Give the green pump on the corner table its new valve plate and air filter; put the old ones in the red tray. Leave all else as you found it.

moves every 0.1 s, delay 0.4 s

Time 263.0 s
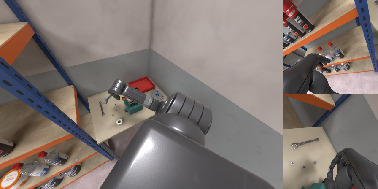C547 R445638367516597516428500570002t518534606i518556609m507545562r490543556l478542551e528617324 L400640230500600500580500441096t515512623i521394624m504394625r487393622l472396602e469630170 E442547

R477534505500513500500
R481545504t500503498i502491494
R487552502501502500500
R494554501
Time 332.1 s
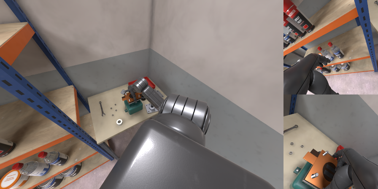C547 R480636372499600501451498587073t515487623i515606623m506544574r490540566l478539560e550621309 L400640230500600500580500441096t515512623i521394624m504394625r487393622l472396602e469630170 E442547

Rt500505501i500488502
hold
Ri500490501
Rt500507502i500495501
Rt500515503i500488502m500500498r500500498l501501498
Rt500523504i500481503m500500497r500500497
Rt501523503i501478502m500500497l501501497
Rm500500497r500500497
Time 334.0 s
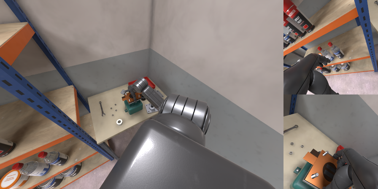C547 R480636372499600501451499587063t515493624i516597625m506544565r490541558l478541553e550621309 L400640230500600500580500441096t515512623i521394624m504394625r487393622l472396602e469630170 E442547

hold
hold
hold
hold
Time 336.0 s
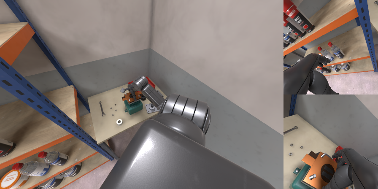C547 R480633372499600501451499587071t515489623i515606623m506543570r490541560l478541554e549620310 L400640230500600500580500441096t515512623i521394624m504394625r487393622l472396602e469630170 E442547

R499495499l501500501
R499494500l500500501
R499495500
hold
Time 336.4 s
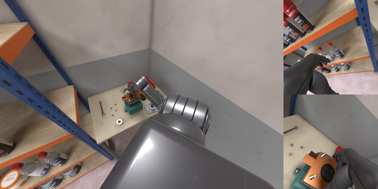C547 R480633372499600501451499587072t515488623i515606624m506544574r490540565l478539559e549620310 L400640230500600500580500441096t515512623i521394624m504394625r487393622l472396602e469630170 E442547

hold
hold
R499505499
R499510499
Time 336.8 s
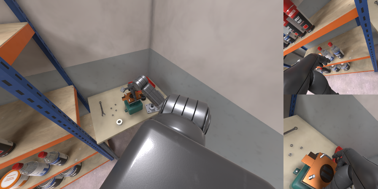C547 R480631372499600501451499587072t515488623i515606624m506544574r490540566l478539560e549620311 L400640230500600500580500441096t515512623i521394624m504394625r487393622l472396602e469630170 E442547

R499513498
R499510499
R499506499
R499502500
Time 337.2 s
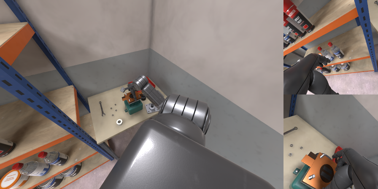C547 R480633372499600501451499587072t515488623i515606624m506544574r490540566l478539560e550620310 L400640230500600500580500441096t515512623i521394624m504394625r487393622l472396602e469630170 E442547

hold
hold
Rt500504501i500496501
hold
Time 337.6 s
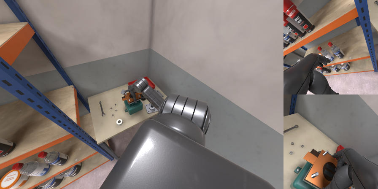C547 R480636371499600501451499587069t515490624i515603624m506544574r490540566l478539560e550621309 L400640230500600500580500441096t515512623i521394624m504394625r487393622l472396602e469630170 E442547

Ri500495501
Rt500507501
Ri500493502
Rt500513503i500486503m500500498r500500497l501500498
Rt500518503i500479503m500500497
Rt500520503i500479503m500500497l501500497
Rm500500497r500500497l501500497
Rm500500497
Rm500500497r500500497l500500498
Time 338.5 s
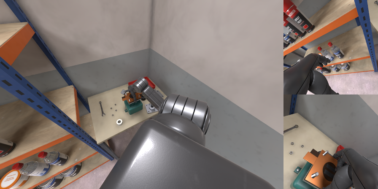C547 R480636372499600501451499587064t515493625i515600625m506544572r490540564l479539558e550621309 L400640230500600500580500441096t515512623i521394624m504394625r487393622l472396602e469630170 E442547

Rm500500497r500500497l500500498
hold
Rm500500497r500501497l500501498
hold
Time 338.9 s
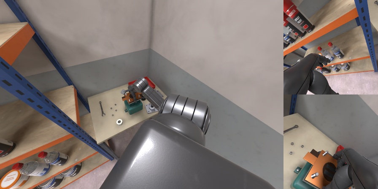C547 R480636371499600501451499587063t515494625i515599625m506544569r490540562l479539556e550621309 L400640230500600500580500441096t515512623i521394624m504394625r487393622l472396602e469630170 E442547

Rm500500497l500501498
R499498500
R499495500m500501498r500501499l500501499
R498492500
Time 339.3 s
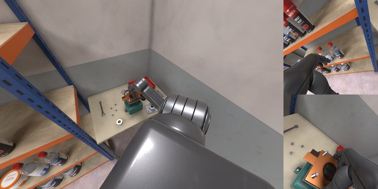C547 R480636371499600501451499587063t515494625i515599625m507544565r490541558l478540553e550621309 L400640230500600500580500441096t515512623i521394624m504394625r487393622l472396602e469630170 E442547

R498489500
Rr500501499l500501499
R499495500
hold
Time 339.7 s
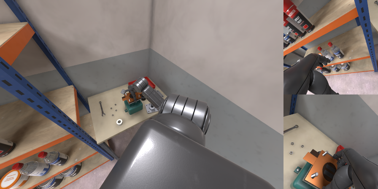C547 R480634371499600501451499587064t515494625i515599626m507545563r490541557l478541551e550620309 L400640230500600500580500441096t515512623i521394624m504394625r487393622l472396602e469630170 E442547

hold
hold
R498498499
R499497499
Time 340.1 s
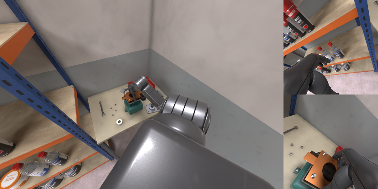C547 R480633372499600501451499587064t515494625i515599625m507545562r490542556l478542551e550620310 L400640230500600500580500441096t515512623i521394624m504394625r487393622l472396602e469630170 E442547

hold
hold
hold
R498495500
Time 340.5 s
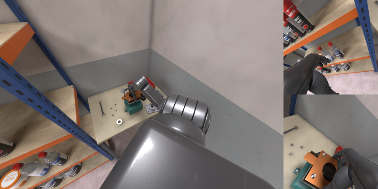C547 R480633371499600501451499587064t515494625i515599625m507545562r490542556l478542551e550620310 L400640230500600500580500441096t515512623i521394624m504394625r487393622l472396602e469630170 E442547

R498490500
R498487500
R499487499
hold
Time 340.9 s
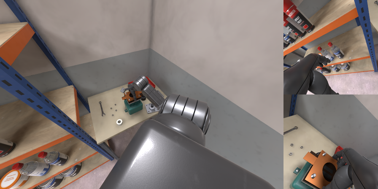C547 R480632371499600501451499587064t515494625i515599625m507545562r490542556l478542551e550620310 L400640230500600500580500441096t515512623i521394624m504394625r487393622l472396602e469630170 E442547

hold
hold
R499486500
R501475501
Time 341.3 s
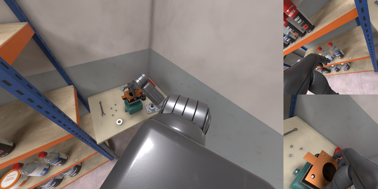C547 R480628371499600501451499587064t515494625i515599625m507545562r490542556l478542551e549619313 L400640230500600500580500441096t515512623i521394624m504394625r487393622l472396602e469630170 E442547

R510474507500503500500t499519502r499501500
R520486512500507499500
R523494514500514499500
R520500512500519500500
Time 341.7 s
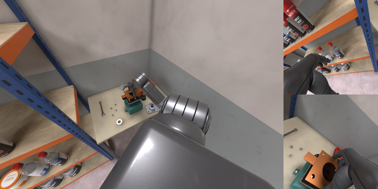C547 R480624372499600501451498587064t515494625i515599625m507545562r490542556l478542551e548618315 L400640230500600500580500441096t515512623i521394624m504394625r487393622l472396602e469630170 E442547

R517503510500521500500
R518504511500521500500
R520505513500522499500
R522507514500522499500
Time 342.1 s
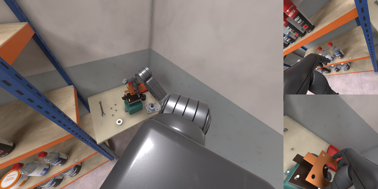C547 R488620376500600501466499594063t514494624i515599625m507545562r489543556l478542551e548618316 L400640230500600500580500441096t515512623i521394624m504394625r487393622l472396602e469630170 E442547

R523508514500522499500
R525509515500522500500
R525508516500522500500
R525509515500521499500
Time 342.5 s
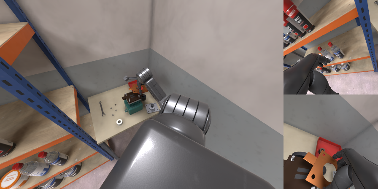C547 R497623382500600501497499600063t514494624i515599625m507545562r489543556l478542551e547619314 L400640230500600500580500441096t515512623i521394624m504394625r487393622l472396602e469630170 E442547

R525509515500521499500
R526509515500521499500t501519503
R525509516500521500500
R525509516500522499500e496498506
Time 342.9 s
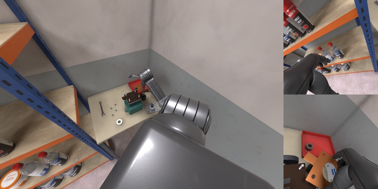C547 R508627388500600500526500597063t514494624i515599625m507545562r489543556l478542551e545620313 L400640230500600500580500441096t515512623i521394624m504394625r487393622l472396602e469630170 E442547

R524509515500522499500
R523508514500522499500
R521509513500521500500
R520509513501521500500
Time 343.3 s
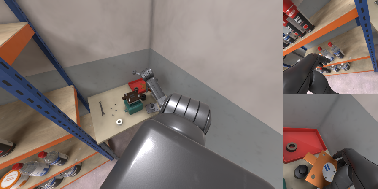C547 R516631394500600500549500587064t515493625i515599626m507545562r489543556l478542551e543620314 L400640230500600500580500441096t515512623i521394624m504394625r487393622l472396602e469630170 E442547

R518509511501521499500
R517510510500521499500
R518515511500518499500
R520523513500513500500
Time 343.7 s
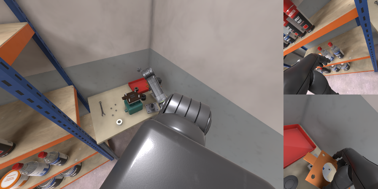C547 R526636400500600500575500567064t515493625i515599626m507545562r489543556l478542551e540619317 L400640230500600500580500441096t515512623i521394624m504394625r487393622l472396602e469630170 E442547

R517535510
R510542506500502500500e503503494
R504539501
R500528500
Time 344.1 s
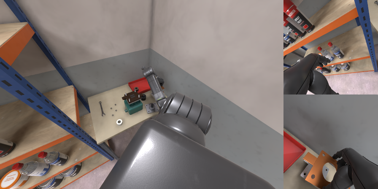C547 R533642404501600500587500550064t515493625i515599626m507545562r489543556l478542551e536618320 L400640230500600500580500441096t515512623i521394624m504394625r487393622l472396602e469630170 E442547

R498514499
hold
R499499500
hold
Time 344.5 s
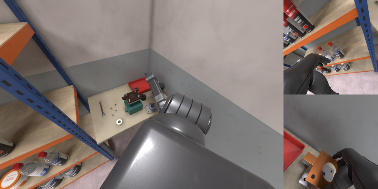C547 R536657405500600499588500548064t515493625i515599626m507545562r489543556l478542551e537620318 L400640230500600500580500441096t515512623i521394624m504394625r487393622l472396602e469630170 E442547

hold
hold
R499504500500500499500
R499509501499500499500
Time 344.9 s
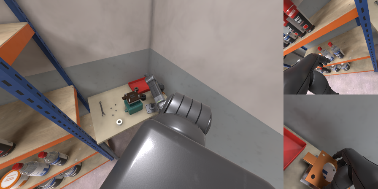C547 R536658405501600500588500548064t515493625i515599626m507545562r489543556l478542551e536620318 L400640230500600500580500441096t515512623i521394624m504394625r487393622l472396602e469630170 E442547

R499513501499500499500
R499511501499500499500
R500511500
R499508499
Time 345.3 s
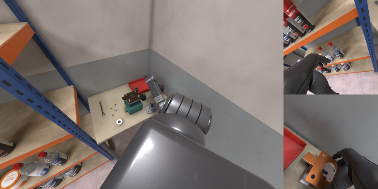C547 R536660405501600499588499548064t515493625i515599626m507545562r489543556l478542551e536620318 L400640230500600500580500441096t515512623i521394624m504394625r487393622l472396602e469630170 E442547

R499505499
Rt502520503i501482503
hold
Rt501515501i501484501
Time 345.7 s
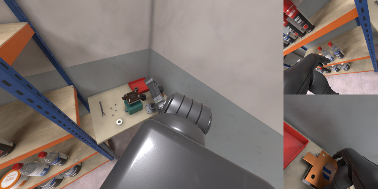C547 R536664406502600498588499548064t515493625i515599626m507545562r489543556l478542551e535620318 L400640230500600500580500441096t515512623i521394624m504394625r487393622l472396602e469630170 E442547

hold
R500502500t499503500
R500503500t499504499i500498499
R499505499t500520495i501482495
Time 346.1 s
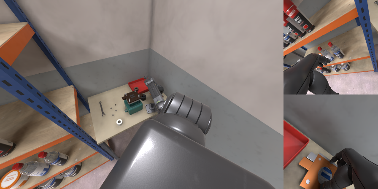C547 R536665406502600498588499548038t516510627i516581628m507545562r489543556l478542551e535620318 L400640230500600500580500441096t515512623i521394624m504394625r487393622l472396602e469630170 E442547

R499507498i501483495
R499508498i501487496
R500498500t502517496i501489497
Rt501512498
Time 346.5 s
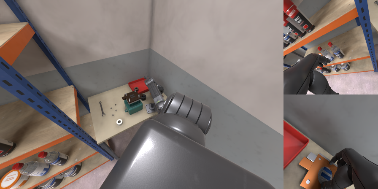C547 R536665406501600498588499548031t515514626i516574626m507545562r489543556l478542551e535620318 L400640231500600500580500441096t515512623i521394624m504394625r487393622l472396602e469630171 E442547

Ri500493499
Rt500506499i500495499
Rt500505499i500495499
R499499499t500506499i500494499
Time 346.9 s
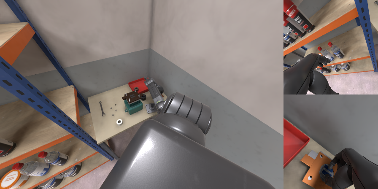C547 R536665406502600498588499548000t517538621i518555621m507545562r489543556l478542551e535620318 L400640230500600500580500441096t515512623i521394624m504394625r487393622l472396602e469630170 E442547

Rt500502500i500497500m500501499r500501499
Rt499493504i498510504m500499509r501498507l501497507
Rt499485503i498516503l501497506
Rt499481503i498520503r500498506
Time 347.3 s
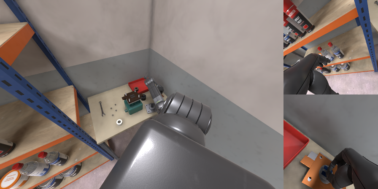C547 R536665406502600498588499548000t516541621i517552621m507545562r489543556l478542551e535620318 L400640230500600500580500441096t515512623i521394624m504394625r487393622l472396602e469630170 E442547

Rt499480501i499519501l500500502
Rt500481500i500518500m500500502r500500502l500500502
R499499499t500479499i500520499m500500502r500500502
Rt500474498i500518499m500500503r500500502l501500502
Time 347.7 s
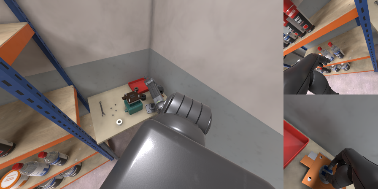C547 R536665406502600498588499548012t515528624i515567625m507544571r490541562l478539556e535620318 L400640230500600500580500441096t515512623i521394624m504394625r487393622l472396602e469630170 E442547

Rt500480499i500517500r500500502
Rt500484499i500512500
Ri500509498
hold
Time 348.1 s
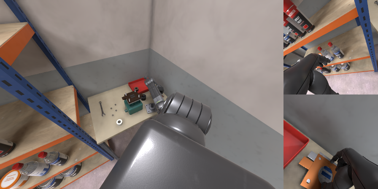C547 R536665406502600498588499548055t515499624i515593625m507544574r490541565l479539559e535620318 L400640230500600500580500441096t515512623i521394624m504394625r487393622l472396602e469630170 E442547

hold
hold
hold
hold
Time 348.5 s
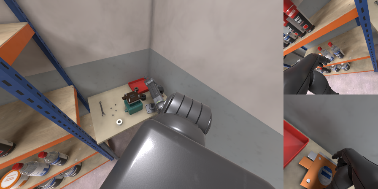C547 R536665406502600498588499548072t515488623i515604624m507544574r490541566l479539559e535620318 L400640230500600500580500441096t515512623i521394624m504394625r487393622l472396602e469630170 E442547

R499495500
R499488500
R499483500
R499483500
R499487499
R499492500
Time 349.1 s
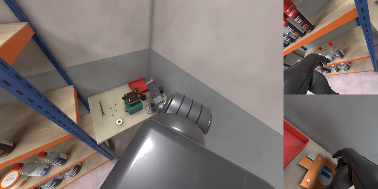C547 R536664406502600498588499548073t515487623i515606623m507544574r490541566l479539559e535620318 L400640230500600500580500441096t515512623i521394624m504394625r487393622l472396602e469630170 E442547

hold
hold
hold
hold
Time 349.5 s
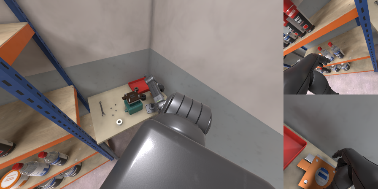C547 R536659406502600498588499548073t515487623i515606623m507544574r490541566l479539559e536620318 L400640230500600500580500441096t515512623i521394624m504394625r487393622l472396602e469630170 E442547

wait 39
R495504498504499496500
R491509496507499492500
R490514495506499493500
R494513498
R499511500
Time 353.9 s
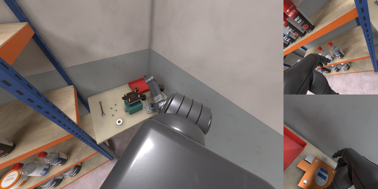C547 R536660405505600501587495549073t515487623i515606623m507544574r490541566l479539559e536620318 L400640230500600500580500441096t515512623i521394624m504394625r487393622l472396602e469630170 E442547

R500508501
R502504501
R503501502
R504499502
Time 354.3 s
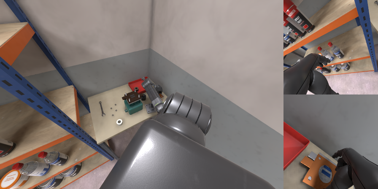C547 R534664405509599505587489549073t515487623i515606623m507544574r490541566l479539559e535622315 L400640230500600500580500441096t515512623i521394624m504394625r487393622l472396602e469630170 E442547

R504499503
R504498502
R503497502t500501500
R500493500
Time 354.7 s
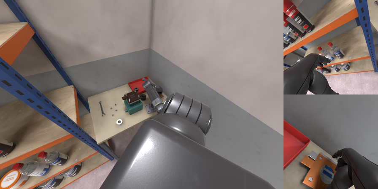C547 R536666406509599505587490549073t515487623i515606623m507544574r490541566l479539559e535621316 L400640230500600500580500441096t515512623i521394624m504394625r487393622l472396602e469630170 E442547

R498488499500500501500
R498485498498500505500
R500485498495500509500
R501489498
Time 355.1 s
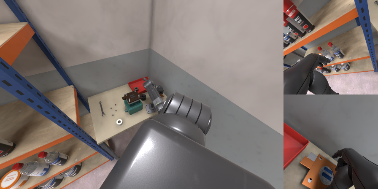C547 R537665406509599505587490549072t515488623i515606623m507544574r490541566l479539559e535621316 L400640230500600500580500441096t515512623i521394624m504394625r487393622l472396602e469630170 E442547

R500494499498499504500
hold
R498499500500500500500
hold
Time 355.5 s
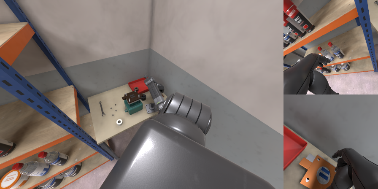C547 R537660406501600501587499549072t515488623i515606623m507544574r490541566l479539559e536620317 L400640230500600500580500441096t515512623i521394624m504394625r487393622l472396602e469630170 E442547

hold
hold
hold
hold
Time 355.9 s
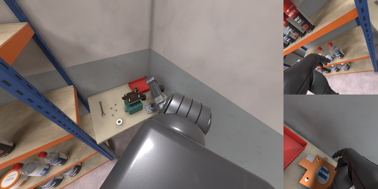C547 R536660406500600500587500550072t515488623i515606623m507544574r490541566l479539559e536620317 L400640230500600500580500441096t515512623i521394624m504394625r487393622l472396602e469630170 E442547

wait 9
R498504499
R496510499
R496513499
R497511500500500500500
R498509500
R499508500
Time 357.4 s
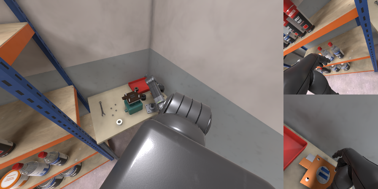C547 R536662406500600500587500549072t515488623i515606623m507544574r490541566l479539559e536621317 L400640230500600500580500441096t515512623i521394624m504394625r487393622l472396602e469630170 E442547

hold
R499502499
hold
hold
